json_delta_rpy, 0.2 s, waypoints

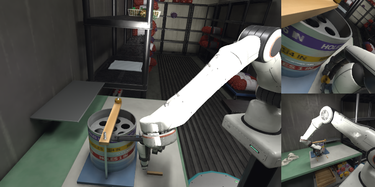R 658 61 49, 0 -1 -100, -28 -96 1, 19, tips 21 45 176, 34 86 178, 8 84 178, -14 57 87, -30 57 78. Base. Camera 817 531 571, -23 -87 -43, -97 23 6

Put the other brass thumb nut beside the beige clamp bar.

{"arm": {"position": {"x": 0.3, "y": 0.3, "z": 12.8}, "rotation": {"roll": -0.1, "pitch": 0.1, "yaw": 0.0}, "grip": 0.04, "thumb": {"thumb_x": 1.6, "thumb_y": 18.7, "thumb_z": -5.3}, "index": {"index_x": -1.5, "index_y": -8.4, "index_z": -2.7}, "middle": {"middle_x": 0.4, "middle_y": -8.1, "middle_z": -3.5}, "ring": {"ring_x": -0.6, "ring_y": 1.0, "ring_z": -2.7}, "little": {"little_x": 0.4, "little_y": 0.8, "little_z": -1.9}}, "base": {"forward": -0.2, "left": -0.1, "turn_left": 0.0}}
